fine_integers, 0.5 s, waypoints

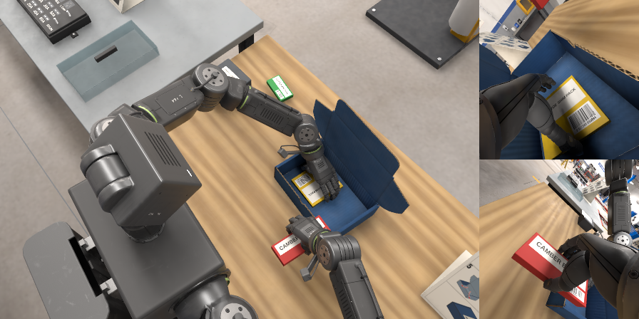R 341 -100 947, 0 0 -100, 0 100 0, 51, tips 13 8 105, 18 71 106, 3 71 105, -10 71 102, -23 74 92. L 514 35 822, 1 0 -100, 0 100 0, 81, tips 13 22 97, 18 -100 97, 4 -101 98, -11 -101 95, -23 -96 79. Base. Camera 89 -294 2034, 21 39 -90, 84 -54 -4
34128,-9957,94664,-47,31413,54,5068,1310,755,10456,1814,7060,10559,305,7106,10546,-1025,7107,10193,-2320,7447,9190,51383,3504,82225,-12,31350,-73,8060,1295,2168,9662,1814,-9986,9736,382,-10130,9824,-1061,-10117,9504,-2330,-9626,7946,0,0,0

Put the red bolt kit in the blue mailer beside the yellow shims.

34093,-9947,94757,-47,31414,39,3594,1408,3149,10054,1711,5718,10414,336,6305,10411,-1020,6777,10230,-2323,7459,9207,51370,3577,91402,-16,31357,-69,8060,1301,2164,9665,1807,-10051,9738,384,-10135,9817,-1069,-10123,9490,-2370,-9804,7828,-5,-1,0
